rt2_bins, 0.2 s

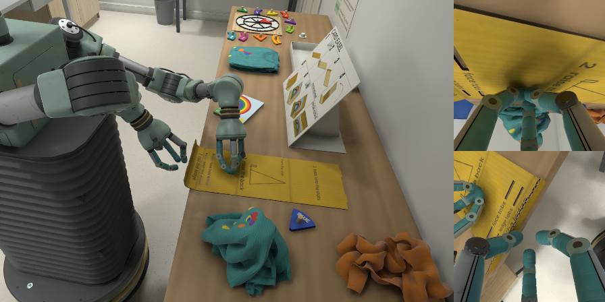R 446 13 33, 57 3 -82, -82 -4 -58, 20, tips 0 -18 147, 16 9 146, -16 9 147. L 606 36 14, 20 -60 -78, 71 63 -31, 0, tips 0 0 143, 1 -9 146, -7 -5 148. Base. Camera 654 -645 693, -8 74 -67, 98 16 7

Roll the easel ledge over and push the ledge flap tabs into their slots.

0 128 128 126 128 122 128 218 128 128 128 128 128 128 128 128 128 128 128 128 128 128 128 195 128 128 128 128 128 128 128 128 128 128 128 128
